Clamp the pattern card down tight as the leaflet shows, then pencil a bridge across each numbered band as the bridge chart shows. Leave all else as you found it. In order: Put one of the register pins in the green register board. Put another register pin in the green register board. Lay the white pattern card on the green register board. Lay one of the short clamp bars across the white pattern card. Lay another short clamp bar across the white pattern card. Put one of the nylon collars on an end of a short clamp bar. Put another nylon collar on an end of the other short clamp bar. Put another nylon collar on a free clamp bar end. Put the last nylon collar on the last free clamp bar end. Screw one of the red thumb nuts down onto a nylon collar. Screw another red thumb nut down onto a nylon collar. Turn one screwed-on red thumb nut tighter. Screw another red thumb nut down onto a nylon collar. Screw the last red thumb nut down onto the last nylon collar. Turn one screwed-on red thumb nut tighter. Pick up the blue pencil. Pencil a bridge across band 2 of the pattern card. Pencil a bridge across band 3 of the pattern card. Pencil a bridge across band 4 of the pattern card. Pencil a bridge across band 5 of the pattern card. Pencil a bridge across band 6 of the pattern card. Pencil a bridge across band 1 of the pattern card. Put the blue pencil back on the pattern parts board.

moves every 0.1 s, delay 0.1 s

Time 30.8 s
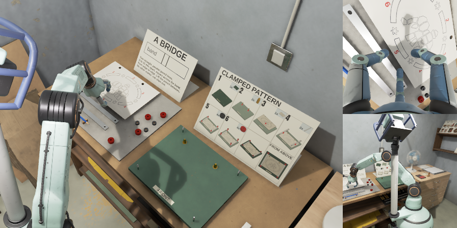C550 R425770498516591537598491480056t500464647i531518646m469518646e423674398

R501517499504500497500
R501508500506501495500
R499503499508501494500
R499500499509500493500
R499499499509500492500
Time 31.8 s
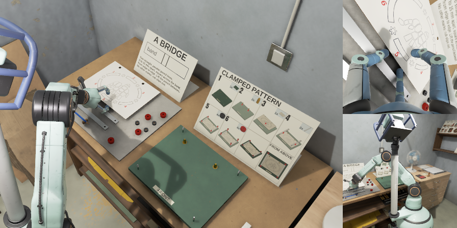C550 R425774497537571560593475473056t500464647i531518646m469518646e418672397

R499499501506501490500
R499498501504500489500
R499498501503499489500
R499498500502499489500
R499498501501500489500m502500499
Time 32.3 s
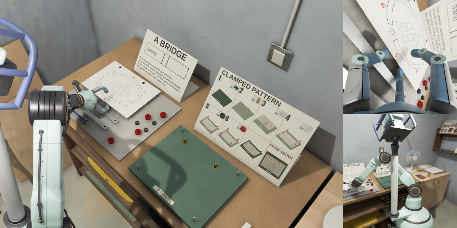C550 R424773498549558565587459471057t500464647i531518646m468518647e414675400

R498498501500501488500
R498498501499501486500
R499498501498502486500
R500498502498504488500
R500498503499507491500
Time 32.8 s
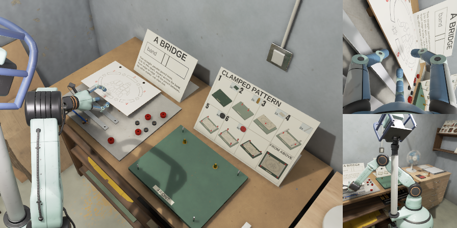C550 R424771498563547561574440469056t500464647i531518646m469517647e408681404

R502499504499511494500
R503500504500515498500
R503500504500517499500
R504500504500517500500
R504500504500516500500m501501500
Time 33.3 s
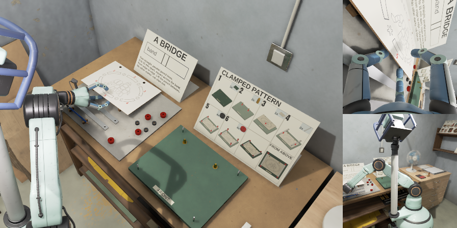C550 R426771500580544541560437452056t500464647i531518646m469517646e403691410

R504500504500516500500
R504500505500517500500
R504500504501516500500
R503500501506508500500
R502500499512501501500m499500500
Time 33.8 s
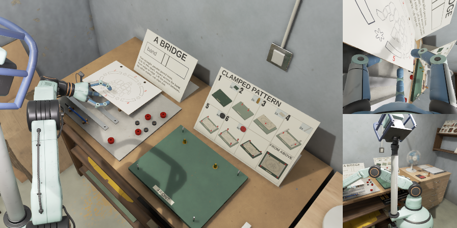C550 R428771501587544521546439436056t500464647i531518646m470518647e399703415

R501499498515497501500
R501500498516495501500
R501500498516494501500
R501500498515493501500t500506500i495497500m505497500
R501500500511490500500t500512500i490494500m510494500
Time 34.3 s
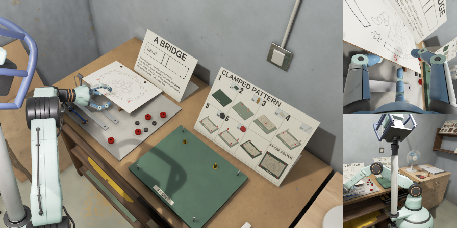C550 R429771501584537540554460425054t500465647i530518646m470518647e402695412

R502501502507486499500t500512500i490494500m510494500
R502501503505484498500t500512500i490494500m510494500
R502502503504484498500t500506500i496498500m504497500
R503502503503484498500t500504500i496498500m504497500
R502502503502485498500t500504499i497498499m504498499
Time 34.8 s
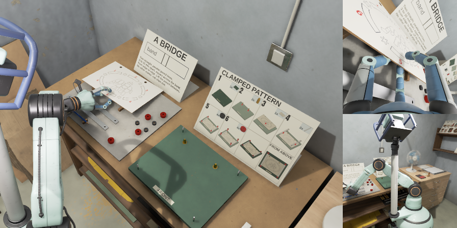C550 R429771503570529566572465440027t500480647i519511646m481511647e408688409

R499500504500490496500t500508497i491495496m509495496
R497499504499495495500t500501500i499499500m501499500
R497499503499498496500t500498500
Rt500496501m497502502
Rt500497501i501501501
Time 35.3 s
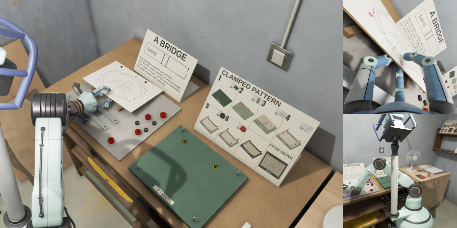C550 R429771505564525572575460447021t500481646i516509646m484509646e409688409

Rt500504500i497498500m504498500
Rt500505500i496498500
Rt500506499i496498500
R500500500t500506499i496498500m504498500
Rt500505500i496498500m504498500
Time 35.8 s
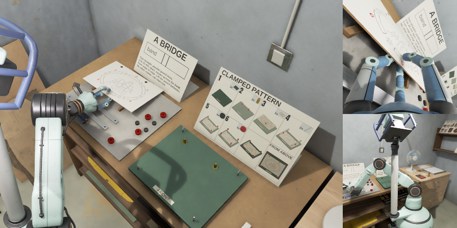C550 R429771505564525572575460447012t500486647i512507646m488507646e409688409

Rt500505500i496498500m504498500
Rt500505500i496498500m504497500
Rt500506500i500499500m504497500
Rt500506500m505497500
Rt500506497i492495496m506497497
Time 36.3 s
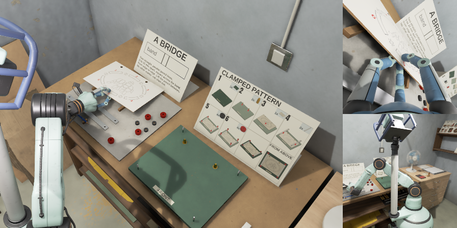C550 R429771505564525572575460447003t500492648i511507648m493504647e409688409

Rt500514490i479488487m517490487
Rt500523483i470482476m527484475
Rt500525482i468481472m529484473
Rt500519487i474485480m522487481
Rt500517489i477487483m520489484
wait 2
R498497499502500498500
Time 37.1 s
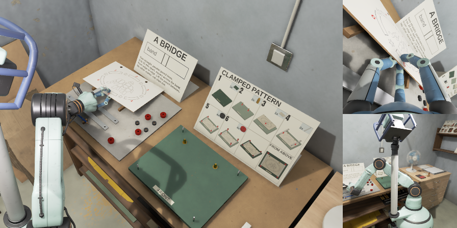C550 R429771505565525572575460447000t500493646i509505646m495502645e409688409

R497493497504500495500
R496492496505501493500
R495490495506501492500
R494488494506501491500t500519488i474485480m523487481
R493484493506501491500t500522486i471484477m526486478
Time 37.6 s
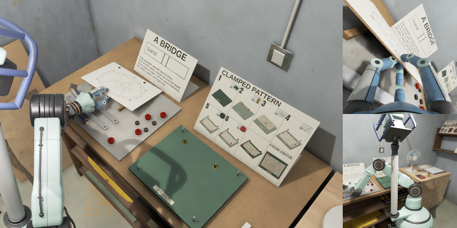C550 R427767503567512573570456443000t500493646i509505646m495502645e407690410

R490476490506500491500t500524483i469482473m528485474
R488468488505500491500
R489471489503501492500
R492479492502501494500
R496489496
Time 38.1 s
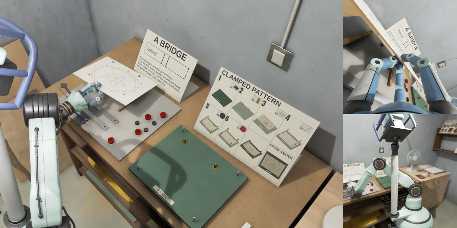C550 R421753497568497573563451439000t500493645i509505647m495502645e404685407

R499496499
R500499500501500499500
hold
R500500500
B499503501
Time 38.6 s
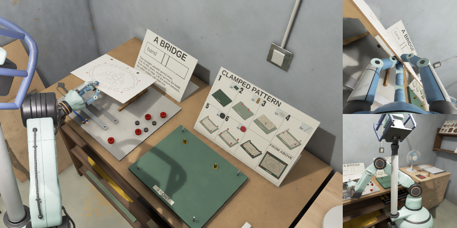C550 R421751497568495573562450439000t500493645i509505647m495502645e403685407

B497507504
B494512506
B492518508
B490522511
B488526513
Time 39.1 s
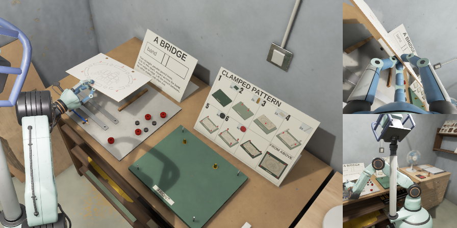C550 R412751500567495574563450440000t500493645i509505647m495502645e395685410

B486529514
B485532515
B484535517
B483536518
B483536518
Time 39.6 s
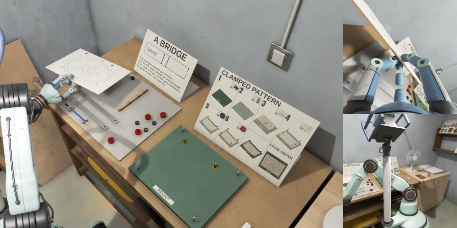C550 R386751509562495578566450444000t500493645i509505647m495502645e373685419

B483536518
B483536517
B484534516
B485531515
B486528514
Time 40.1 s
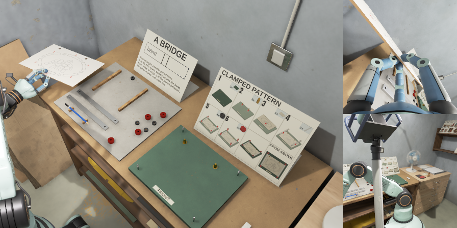C550 R356752517557495582570450448000t500494645i509505647m495502645e350685426

B489525512
B491521511
B493516508
B494511506
B497506503
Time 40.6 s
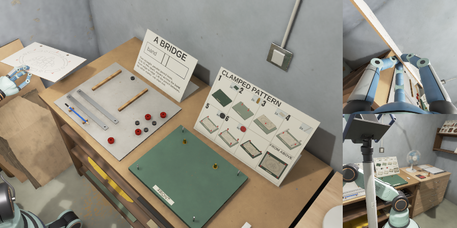C550 R338752521554495584572450451000t500494645i509505647m495502645e337685429

hold
R501500500501500500500
hold
hold
hold
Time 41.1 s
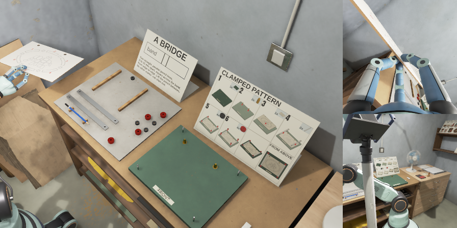C550 R337751521554495584572451451000t500494645i509505647m495502645e336685429

hold
R511499496500501500500
R524498491500502500500
R537496486500503500500
R546495483500504501500
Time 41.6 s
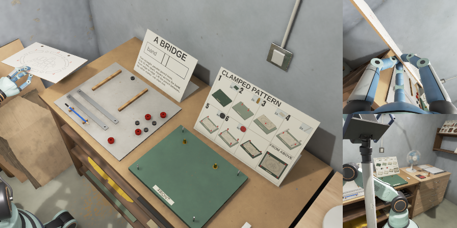C550 R346751518556495583571451450000t500494645i509505647m495502645e341682428

R550495482500505501500
R550496481500505501500
R550496481500505500500
R550495481500505500500
R551495481500506501500
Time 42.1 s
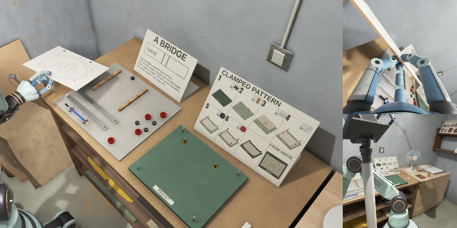C550 R373749507562497578567451445000t500494645i509505647m495502645e356674424

R551496481500506501500m528485475
R551496481500505500500
R550495481500505501500
R550495481500505501500
R549495481500505501500
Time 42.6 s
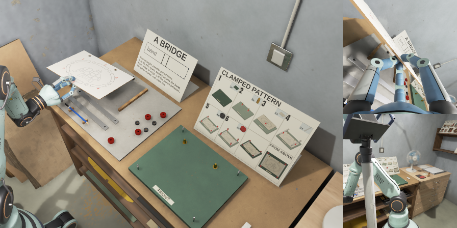C550 R401746497569499572563452439000t500494645i509505647m495502645e370668418

R551496481500505500500
R550496481500505500500
R550495482500505501500
R550495481500505501500
R549496479500504501500
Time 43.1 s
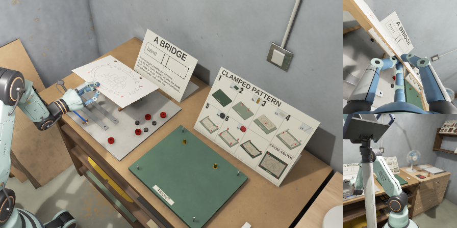C550 R429744486575501566559453434000t500494645i509505647m495502645e382664411

R549495478499504501500
R548494476
R547494473500502501500
R546495471499501501500
R545495471
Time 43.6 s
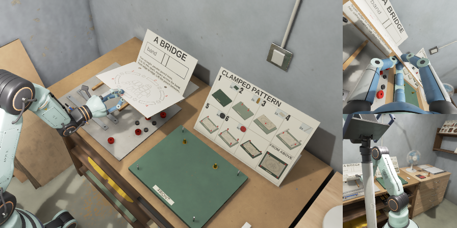C550 R455742473578504563557453433000t500494645i509505647m495502645e392661400

R543496468500501501500
R542497465500501501500
R538499462
R535501458
R531503456501500499500
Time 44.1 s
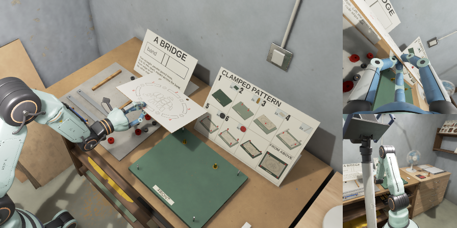C550 R477741453578505563557453433000t500494645i509505647m495502645e400659390

R529505455502501498500
R527508453502501498500t500523484
R524509452502501498500
R520510451502500497500
R517512450503500497500
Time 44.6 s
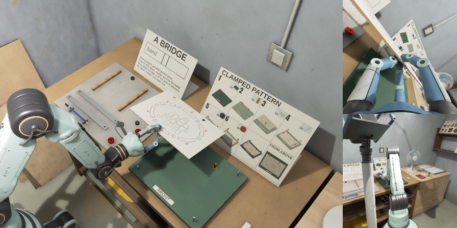C550 R491745427578501563556453432000t500494645i509505647m495502645e413663382

R514515450503501497500
R511516449503501497500
R510516449503500496500
R510516452503500496500
R508520461
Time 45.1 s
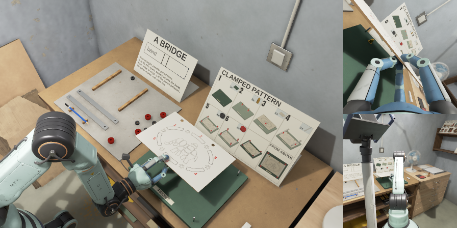C550 R497754400578494563553453430000t500494645i509505647m495502645e429674369

R506523473502501498500
R503522486
R501519496
R500512500
R500506501
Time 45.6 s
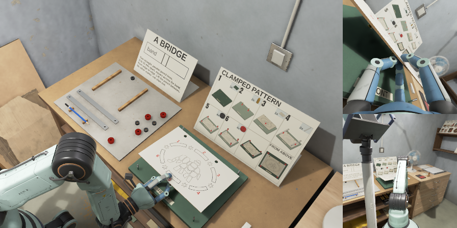C550 R499764393578492562552454428000t500494645i509505647m495501645e438684365

R500502500
hold
hold
hold
R501503501499499500500
R502507502498498501500
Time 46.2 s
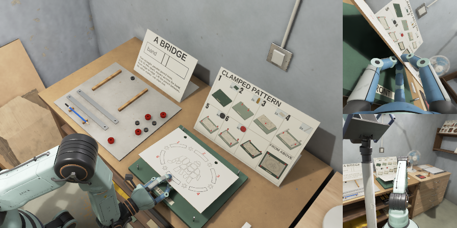C550 R499765393578493563553453429000t500494645i509505647m495502645e439685365

R502509501497498502500
R501508500497499502500
R500506500496500504500
R499505501495500506500
R499504501495500506500
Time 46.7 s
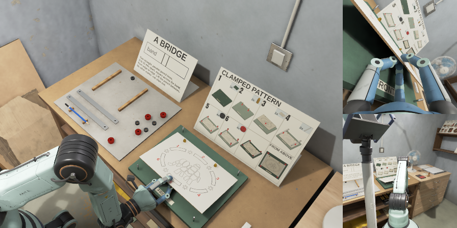C550 R499769393577503564557452433000t500494645i509505647m495502645e437683364

R500503500495500506500
R500503500494500506500
R500504500493499507500
R500504500493499508500
R500504500494500508500
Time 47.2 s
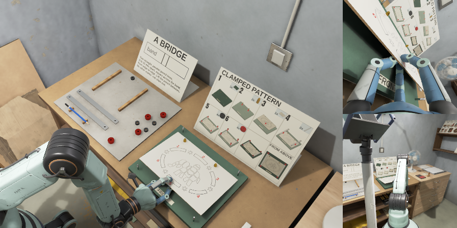C550 R499772393575519563563452439000t500494645i508505646m495502645e432677364

R500504500493500508500
R500505500493500508500
R500504501494500507500
R500503501495500506500
hold
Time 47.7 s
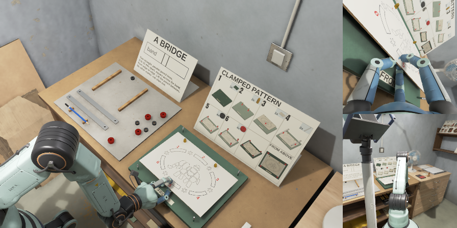C550 R499774393572535560569453444000t500493646i509505646m495502645e427671365

hold
hold
R500500501498499503500t500520486i472484478m525487479
R501499501497498504500t500508493i485492489m511494490
R501498501497498505500t500493499i502501498m494504499
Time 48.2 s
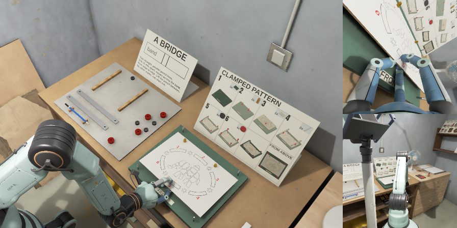C550 R499774393571537560570453446000t500493646i509505646m495502645e427670365

R501498501497498505500t500488501i508505501m488508502
R501498501497498504500t500487502i509506502m488509503
R500498500497498504500t500489502i508505503m491507503
R498498498496498505500i503502501m496503501
R497498496495499506500m499501500
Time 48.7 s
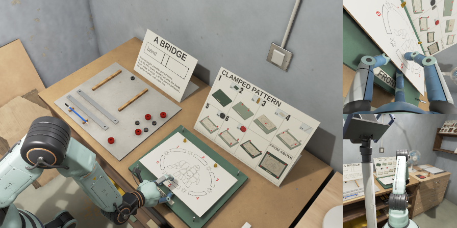C550 R499774393565547560576456452027t500477647i518510647m482510647e422667365

R496498495494500507500
R495499495493500507500t500501500
R495499495493500507500t500504498i495497498m505497498
R495499496494500508500t500508497i491495496m509495496
R496499496493500508500t500506498i493496497m508496497
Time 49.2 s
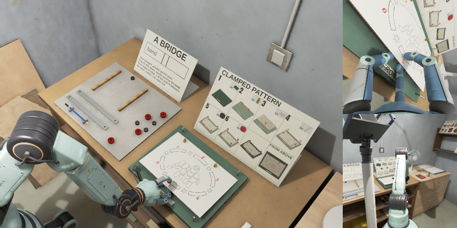C550 R496774390558561554582461457019t500480645i514508645m485508645e416661366

R497499496492500509500m505498498
R497499497492500509500t500502500m501500500
R496496497492500509500t500497502i507504503m493504503
R496480497492500508500t500497502m493504503
R496464497493500508500
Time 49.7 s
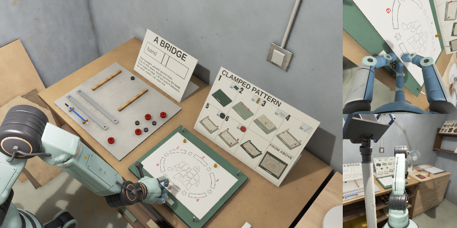C550 R494770388547577544587468462020t500481646i515509646m484509646e408657367

R500455499495500506500
R505456503496500504500
R506465505497500503500
R505474504
R502487502500500501500
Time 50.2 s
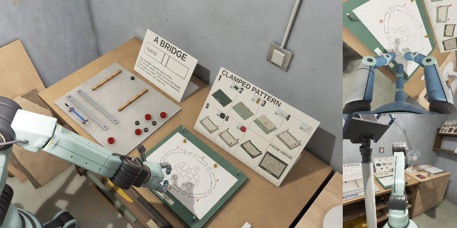C550 R495750389542582538589472464024t500480647i517510646m483510647e397651368

R501496501
hold
hold
hold
Rt500491503i508504503m492504503
Rt500472506i525514506m475514506
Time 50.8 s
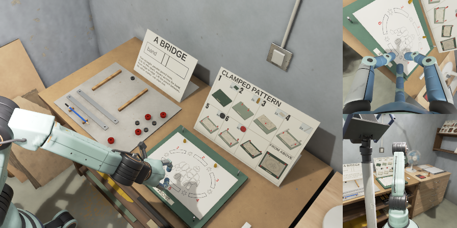C550 R496749389541582539589472464028t500478647i519511647m481511648e397651368

Rt500451503i541524503m458524503
Rt500452498i544526497m456526497
Rt500467494i531518494m469518494
Rt500484495
hold
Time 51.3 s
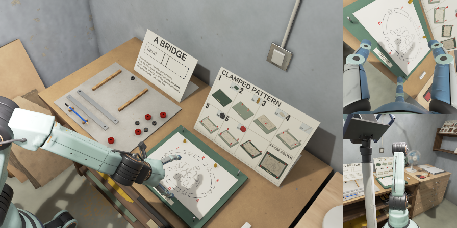C550 R496749389541582539589472464142t500420647i568540648m431540648e397651368

hold
R500495500t500504500i497498499m503498499
R500491500t500515500i490494500m510494500
R500493500t500513500i490494500
Rt500509499i490494500m509495499
